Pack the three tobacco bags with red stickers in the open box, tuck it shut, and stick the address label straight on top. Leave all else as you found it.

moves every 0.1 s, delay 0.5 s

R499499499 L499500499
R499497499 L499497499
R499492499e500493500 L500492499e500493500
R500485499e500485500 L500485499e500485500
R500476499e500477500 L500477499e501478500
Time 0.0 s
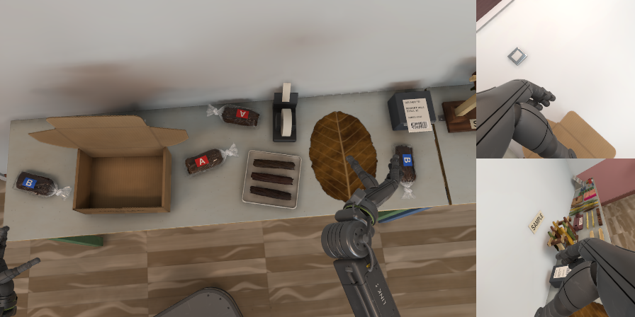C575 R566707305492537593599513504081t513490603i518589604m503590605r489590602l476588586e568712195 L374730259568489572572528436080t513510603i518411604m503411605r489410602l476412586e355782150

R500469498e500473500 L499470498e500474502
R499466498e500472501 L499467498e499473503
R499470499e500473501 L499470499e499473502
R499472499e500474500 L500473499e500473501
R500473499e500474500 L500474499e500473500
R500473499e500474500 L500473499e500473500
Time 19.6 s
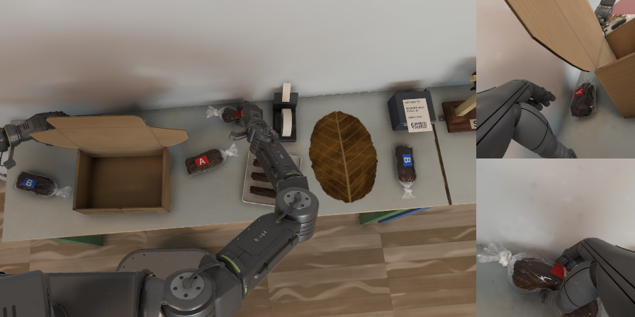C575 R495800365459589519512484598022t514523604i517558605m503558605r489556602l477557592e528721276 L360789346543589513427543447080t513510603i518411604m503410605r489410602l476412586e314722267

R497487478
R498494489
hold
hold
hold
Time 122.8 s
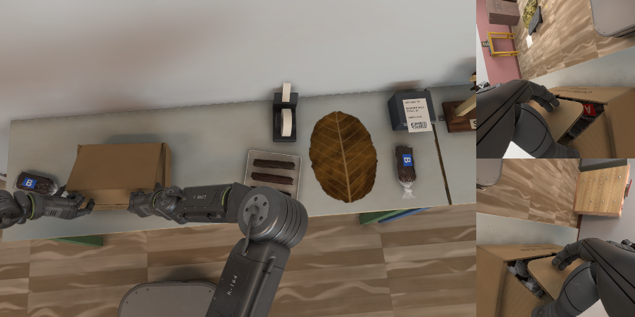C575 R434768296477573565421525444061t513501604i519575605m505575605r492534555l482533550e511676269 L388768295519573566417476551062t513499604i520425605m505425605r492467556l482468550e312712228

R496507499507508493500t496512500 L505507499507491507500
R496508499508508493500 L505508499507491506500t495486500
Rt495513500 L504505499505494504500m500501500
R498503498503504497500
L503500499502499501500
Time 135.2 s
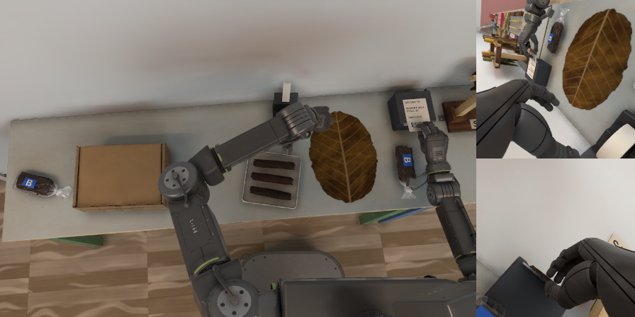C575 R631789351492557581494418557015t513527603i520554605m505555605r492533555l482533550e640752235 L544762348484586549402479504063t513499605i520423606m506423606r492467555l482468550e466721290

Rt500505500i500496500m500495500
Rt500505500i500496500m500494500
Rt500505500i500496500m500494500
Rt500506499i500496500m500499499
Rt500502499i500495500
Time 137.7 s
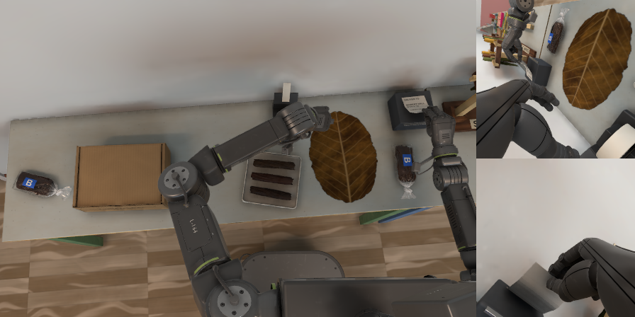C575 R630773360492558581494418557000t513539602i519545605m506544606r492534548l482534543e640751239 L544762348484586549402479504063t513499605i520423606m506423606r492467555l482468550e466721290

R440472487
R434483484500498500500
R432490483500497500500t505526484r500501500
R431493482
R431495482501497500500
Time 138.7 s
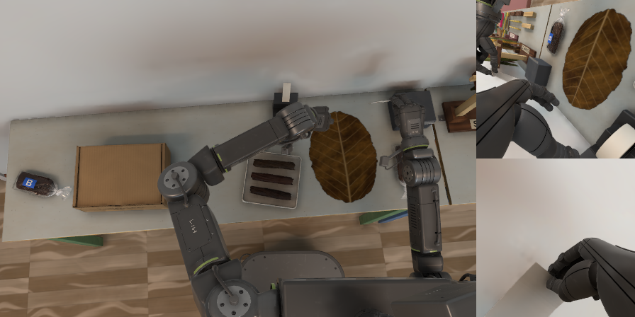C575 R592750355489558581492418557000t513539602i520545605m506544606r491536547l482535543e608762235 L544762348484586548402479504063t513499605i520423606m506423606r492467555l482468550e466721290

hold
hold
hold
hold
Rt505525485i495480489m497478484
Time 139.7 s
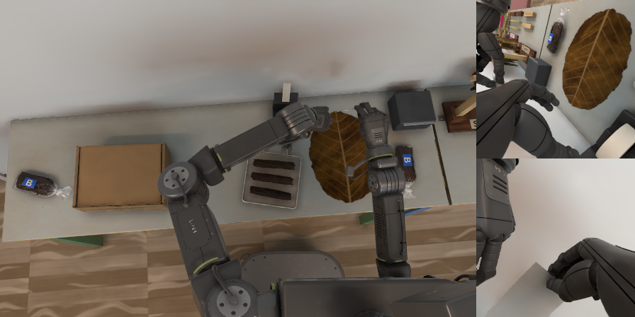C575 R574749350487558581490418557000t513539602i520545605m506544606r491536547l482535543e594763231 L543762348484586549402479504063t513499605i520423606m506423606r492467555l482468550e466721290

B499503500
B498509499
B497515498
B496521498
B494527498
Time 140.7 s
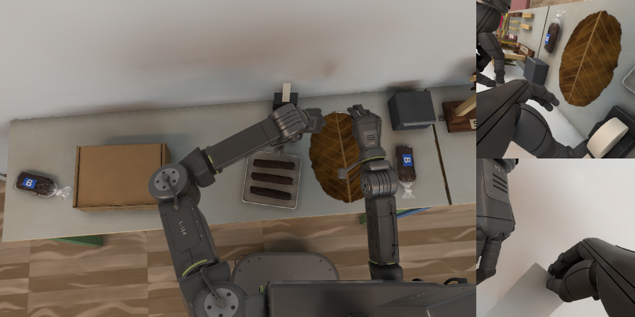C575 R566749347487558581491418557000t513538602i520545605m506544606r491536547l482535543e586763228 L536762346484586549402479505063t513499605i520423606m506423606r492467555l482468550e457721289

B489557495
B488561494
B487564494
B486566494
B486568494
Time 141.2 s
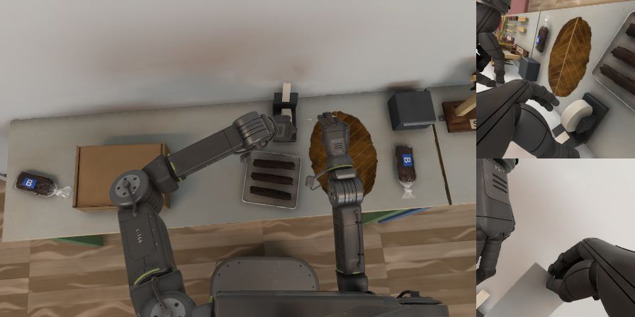C575 R544749342488558581492418557000t513538603i520544605m506544606r491536547l482535543e562763222 L514762340485586549402479507063t513499605i520423606m506423606r492467555l482468550e434721285

B486570493
B485572493
B485573493
B485572493
B486571493
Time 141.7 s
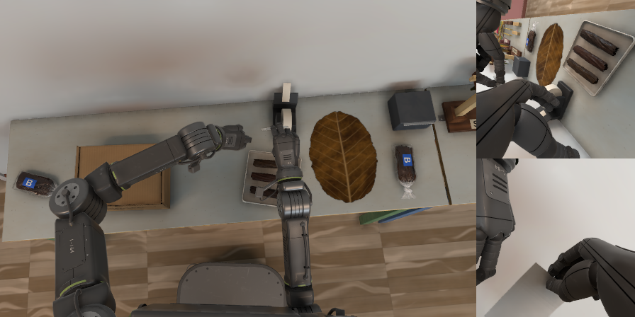C575 R512749334490558581493418557000t513538603i520544605m506544606r491536547l482535543e527763214 L482762333486586549403479509063t513499605i520423606m506423606r492467555l482468550e401721280

B486570493
Rt506525486i495480488m497478483 B486569493
B486567494
B487565494
B488561494
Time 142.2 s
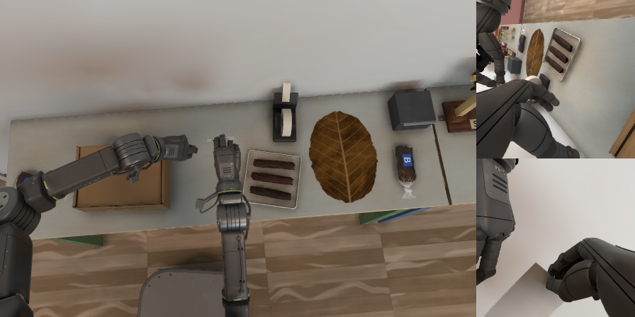C575 R476749326492558581494418557000t513538603i520544605m506544606r491536547l482535543e489763206 L446762326487586550403479511063t513499605i520423606m506423606r492467555l482468550e364721275

B488557494
B489553495
B490549496
B491544496
B492539496
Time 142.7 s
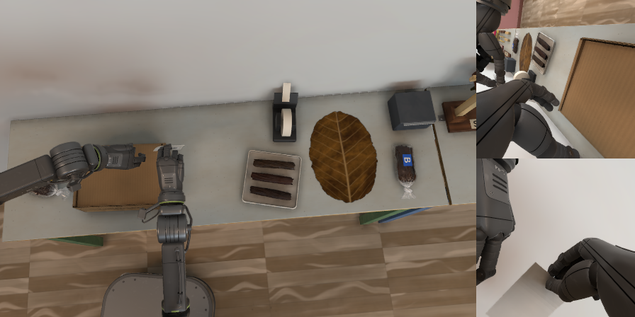C575 R444749320495558582496418557000t513538603i520544605m506544606r491536547l482535543e453763199 L413762321489586550403479514063t513499605i520423606m506423606r492467555l482468550e330721271

B493534497
B494528497
B495522498
B497515498
B498509499
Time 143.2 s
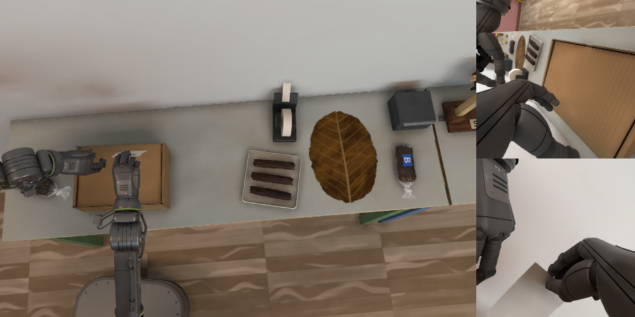C575 R420749316496558582497418558000t513538603i520544605m506544606r491536547l482535543e427763195 L389762318490586550403479515063t513499605i520423606m506423606r492467555l482468550e306721269

hold
R502500499
Rt505524486i495479487
hold
hold
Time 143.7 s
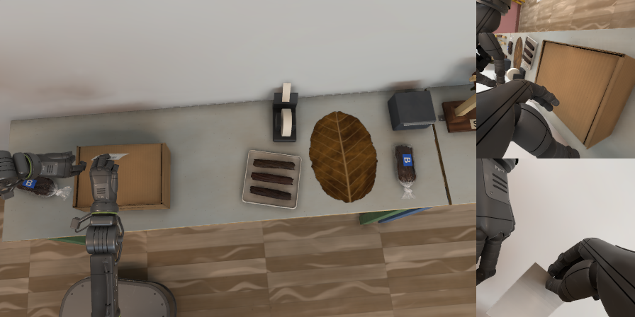C575 R410749314497558582497418558000t513538603i520544605m506544606r491536547l482535543e417763194 L379762316490586550403479516063t513499605i520423606m506423606r492467555l482468550e296721269

R499501499
R499510501
R498520502500499499500e507500500
R497526503e508500499
R497529502e507500499 L500501499
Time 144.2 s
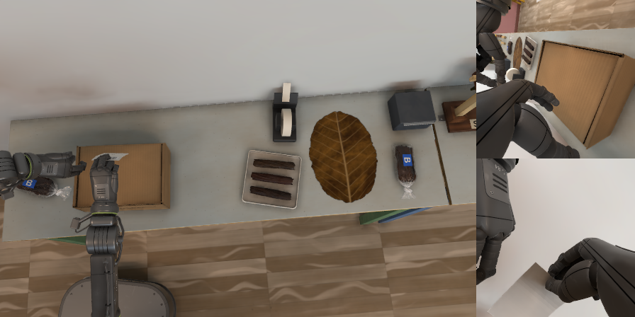C575 R411749314496558582497418558000t513537603i519544604m505543605r491536547l482535543e417763194 L380762316490586550404479516063t513499605i520423606m506423606r492467555l482468550e296721269

R498526498500500499500 L500507499
R499523493 L500515499
R500520487 L500521499
R500518483 L501524500
R500519482 L510522505
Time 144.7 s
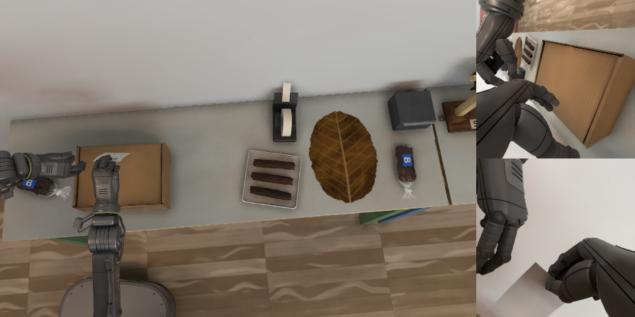C575 R410756315496558582496418557000t513537603i519544604m505543605r491536547l482535543e418763193 L380762316490586550404479516063t513499605i520423606m506423606r492467555l482468550e296721269

R500519482 L520517512
R501521483t504526486i496480488m497481485 L527511516
R501522484 L530506517
R501522486 L537505512
R500521487 L543506506
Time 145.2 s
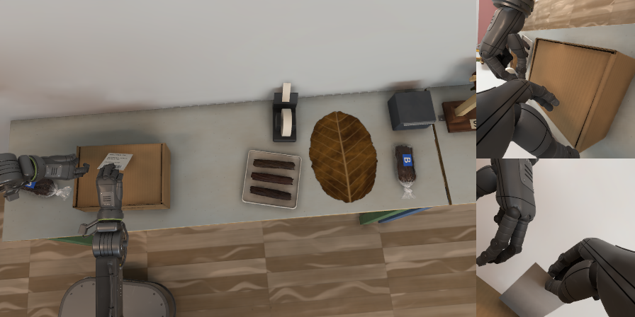C575 R409765311497558582496418557000t513536603i519544604m505542605r491536547l482535543e419762188 L380770317490586550404479516063t513499605i520423606m506423606r492467555l482468550e297724267

R500515491 L538509501
L528511499
L514512499
L506510499
L501507499
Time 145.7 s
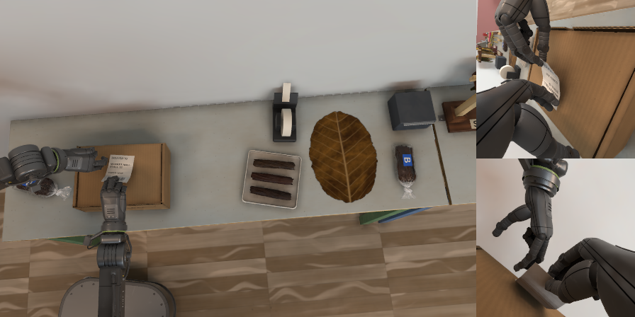C575 R410774305497558582496418557000t513536603i519544604m506542605r491536547l482535543e420762182 L394774323490586550404479516063t513499605i520423606m506423606r492467555l482468550e313725270

hold
Li502497500
hold
Li503496499
Li504495499
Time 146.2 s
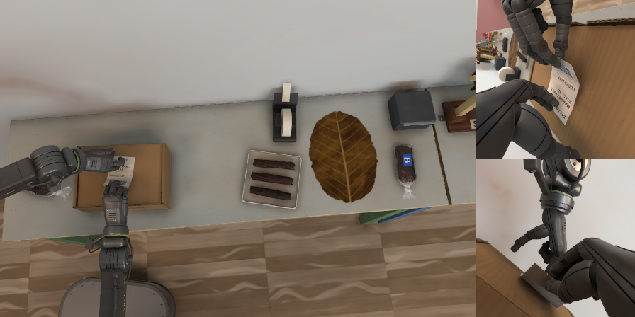C575 R410776304497558582496418557000t513536603i519543604m506542605r491536547l482535543e420762181 L401778323490586550403480516062t513499605i518425606m506423606r492467555l482468550e321726269

hold
Li504495500
R500499501
Rt503528485m497482486 Li504494500
Li505494500
R501500500
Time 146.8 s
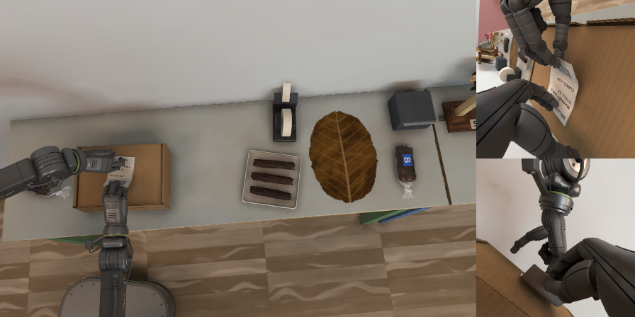C575 R410776304497558582496418557000t513536603i519543604m506542604r491536547l482535543e420762181 L401778323491586550403481516062t513499605i518425605m506423606r492467555l482468550e321726269

Li505493500
Li505493499
hold
R502500500500498500500 Li505493499
R504500500500496500500 Li505493499
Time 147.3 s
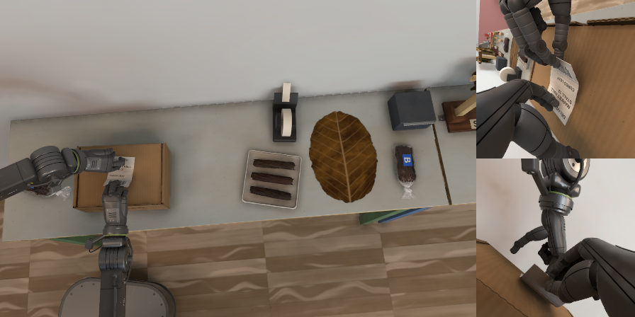C575 R410776304497558582496418558000t513536604i519543604m506542604r491536547l482535543e420762182 L401778324491586550403481516062t513499605i519425605m506423606r492467555l482468550e321726269

R506500501500494500500 Li505492499
R507500501500493500500
R507500501500493500500
hold
hold
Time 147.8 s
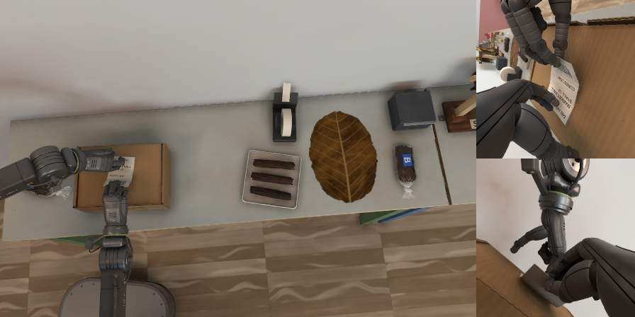C575 R410776304496558582495418558000t513536604i519543604m506542604r491536547l482535543e422762182 L401778324491586550403481516063t513499605i520424605m506423606r492467555l482468550e321726269

hold
hold
Rt502522490i497485492m498486491 Li505494499
Rt501508497i499495497m499495497
Rt500499500i500501500m500501500
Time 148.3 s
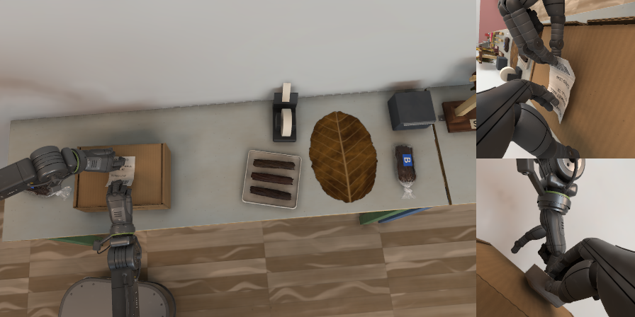C575 R412776304489558581490418557000t513536604i519543604m506542604r491536547l482535543e432761183 L401778324491586550403481516063t513499605i520423605m506423606r492467555l482468550e321726269

Rt500499500i500501500m500501500
Rt500498500i500501500m500501499
Rt500497500i500502500m500502499
Rt500494500i500506500m500507500r500499501l500499501 Li505494500
Rt500489500i500509500m500511500r500499504
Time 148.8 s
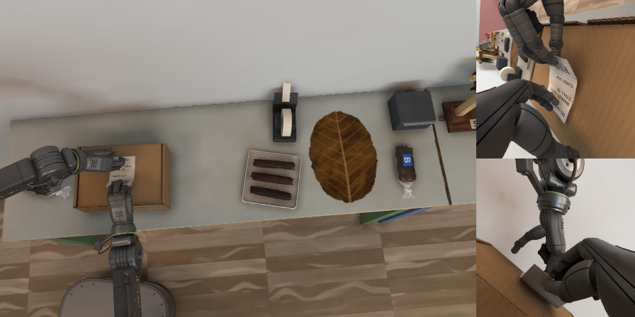C575 R412776304489558581490418557000t513535604i519544604m505543605r491536547l482535543e432761183 L401778324491586550403481516063t513499605i520423605m506423606r492467555l482468550e321726269

Rt500488501i501507501m500509501r500499503l500498504
Rt500490501i501504501r500499505l500499503
Rt499493501i500502501r500499504l501499505 Li506494499
Rt499495500i500501500r500499504
Rt499498500r500500502l501500503
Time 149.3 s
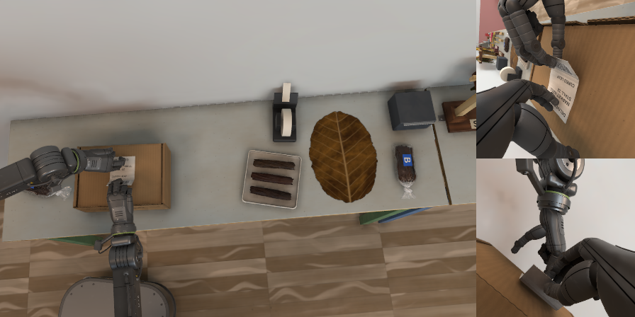C575 R412776304489558581490418557006t513530604i519549604m505548604r491535548l481535543e432761183 L401778324491586550403481516063t513499605i520423605m506423606r492467555l482468550e321726269

Rr500500501 L499505499500500502500
Rt499501500l500500501 Li505495499
Rt499502500
Rt499503500
R500499499t498503500
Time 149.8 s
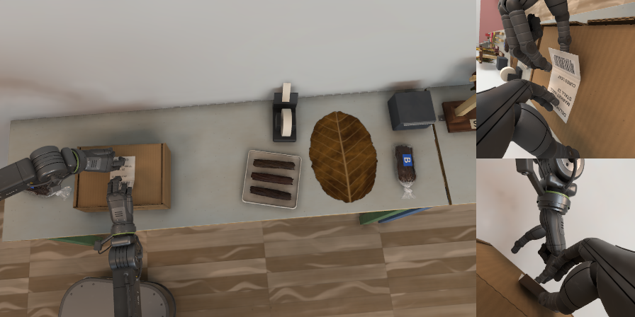C575 R412776304489558581490418557025t513518605i520555605m505555605r492534555l482533549e432761183 L401778324491586550403481516063t513499605i520423606m506423606r492467555l482468550e321726269

R501498497t498503500
R501497492
R502496485
R502495477t499502499
R503493469t500503499
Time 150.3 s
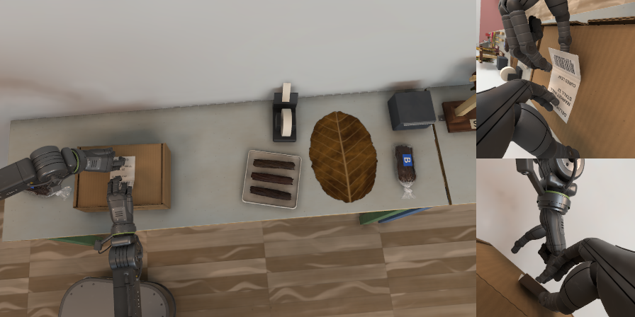C575 R412776304489558581490418557022t513520604i520555605m505555605r492534555l482533550e432761183 L401778324491586550403481516063t513499605i520423605m506423606r492467555l482468550e321726269

R503490466t501504499 Li501501500
R503488468 Li500503501
R502490478t501500500 Li499504501
R501493487 Li499505501
Li499506501
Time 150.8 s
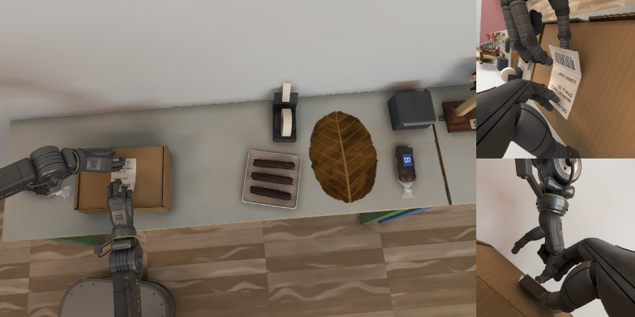C575 R413775300489558581490418557022t511521605i520555605m505555605r492534555l482533550e433760177 L401778323492586550403482516066t513499605i524417604m506423606r492467555l482468550e320726269

Li499507501
hold
Li500506501
hold
Li501504501
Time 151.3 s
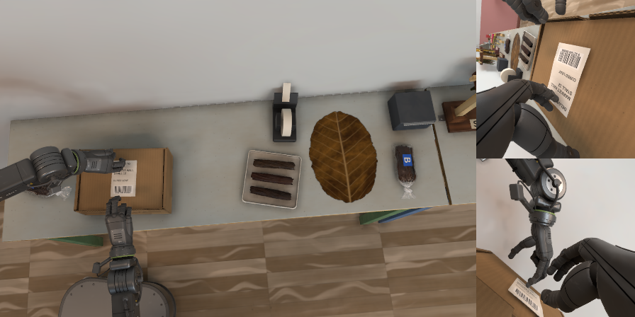C575 R414771289489558581490418557019t512523604i520555605m505555605r492534555l482533550e434757168 L401778323492586550403481517066t513499605i521418604m506423606r492467555l482468550e321726269

hold
R499500501
hold
Li502502501
hold
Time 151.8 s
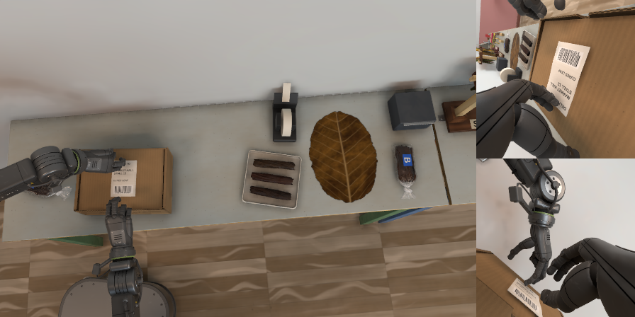C575 R414771289489558581490418557020t512523604i520555605m505555605r492534555l482533550e434757168 L401778323491586550403481516063t513499605i519424605m506423606r492467555l482468550e321726269

hold
R506491499496500500500 L497498501
R515482498492500500500 L498492498i502501500
R528472498490500500500 L504491481e495498502
R539468498489500500500 L511494463501502501500
R548469498489500500500 L510503463i499498500
R553473498488500500500e557480508 L506511476
R552478500488500500500e556476509 L502511490
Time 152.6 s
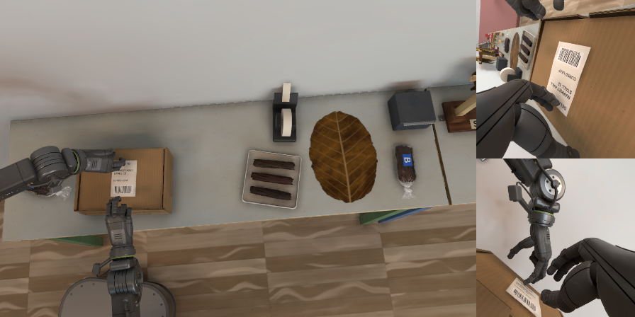C575 R416769289489561579490421560020t512523604i520555605m505555605r492534555l482533550e436757168 L401778323491586550403480516062t513499605i521424606m506423606r492467555l482468550e320726269

R546483501488501500500e550474509
R530488501e535481507 L498498499i500498499
R516494500e518489504 L498491497
Re506497501 L498490483i502497499
L499493468i501499500
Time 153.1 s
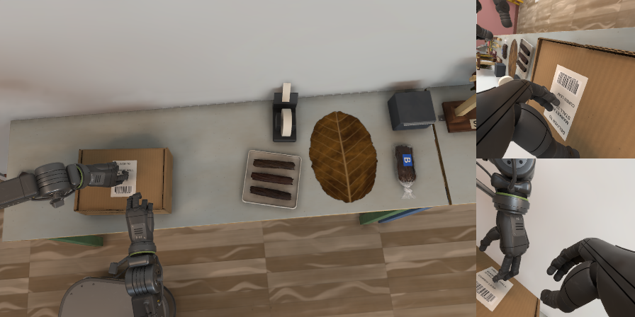C575 R435758289489573567490432572020t512523604i520555605m505555605r492534555l482533550e457750170 L405778313491586551404479517062t513499605i520425606m506423606r492467555l482468550e319728268

L498504468
L499512479
L499512491
hold
L498497500
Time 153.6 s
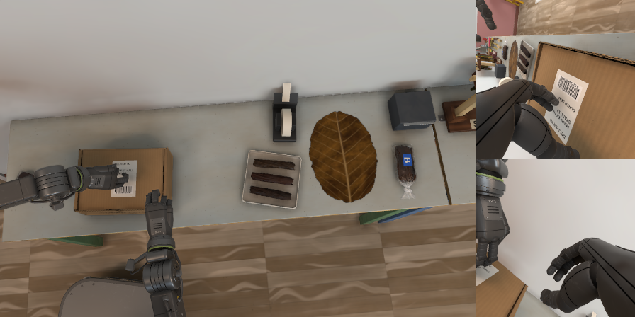C575 R443756290490578562490437577020t512523604i520555605m505555605r492534555l482533550e466745172 L405776309491586551404479518063t513499605i520422605m506423606r492467555l482468550e317728268

R499499500 L498490503
L499489518
L499491534e510484510
L499495547
L499498549
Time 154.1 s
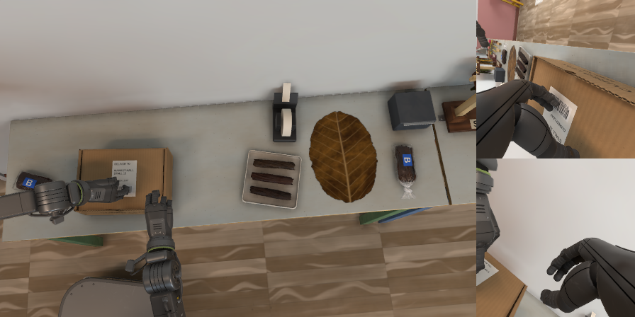C575 R443756289490578562490437577020t512523604i520555605m505555605r492534555l482533550e466745172 L405779303491586551404480517063t513499605i519424605m506423606r492467555l482468550e316731266

L499504537
L499510522
L499510508
L499505501
L498496499
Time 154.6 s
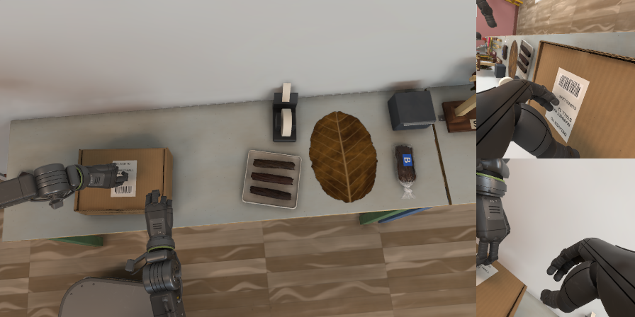C575 R443756289490578562490437577020t512523604i520555605m505555605r492534555l482533550e466745172 L405776317490586550404479518063t513499605i520423605m506423606r492467555l482468550e320726269

L497485497
L488471489
L475462479
L460461470
L451465466
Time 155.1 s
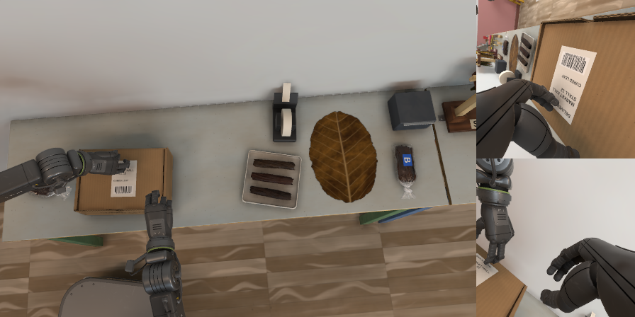C575 R443756289490577562490437577020t512523604i520555605m505555605r492534555l482533550e466745172 L404778322491586550404480518063t513499605i519423605m506423606r492467555l482468550e323725269

L445474466e439494495
L446482468
L460490477
L477495486
hold
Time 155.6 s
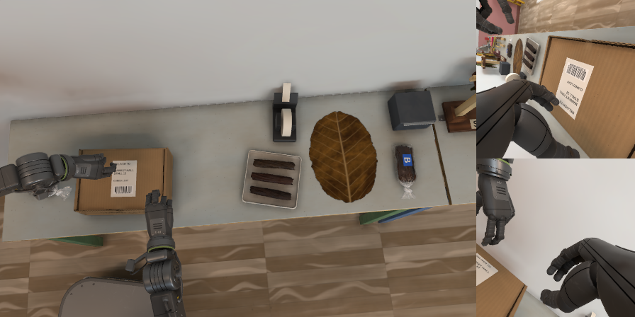C575 R443756289490577562490437577020t512523604i520555605m505555605r492534555l482533550e466745172 L394765314491586551404479517063t513499605i520423605m506423606r492467555l482468550e308723270

hold
hold
hold
hold
hold
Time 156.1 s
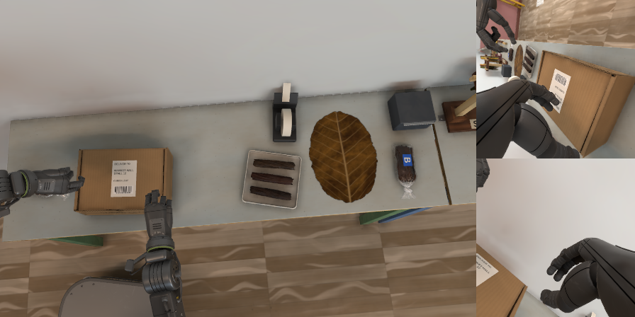C575 R443756289490578562490437577020t512523604i520555605m505555605r492534555l482533550e466745172 L380760305491586551404479517063t513499605i520423605m506423606r492467555l482468550e292722267

R499499498
hold
hold
R499500498
hold
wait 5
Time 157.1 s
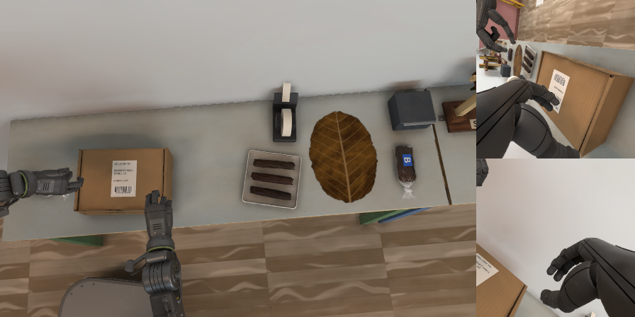C575 R443756289490578562490437577020t512523604i520555605m505555605r492534555l482533550e466745172 L380760305491586550404479517063t513499605i520423605m506423606r492467555l482468550e292722267

hold
hold
hold
hold
hold
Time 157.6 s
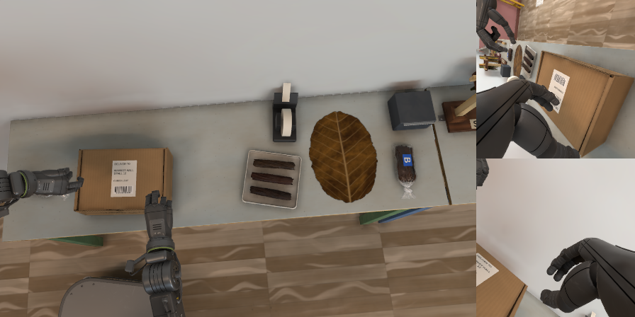C575 R443756289490578562490437577020t512523604i520555605m505555605r492534555l482533550e466745172 L380760305491586550404479517063t513499605i520423605m506423606r492467555l482468550e292722267

hold
hold
hold
hold
hold
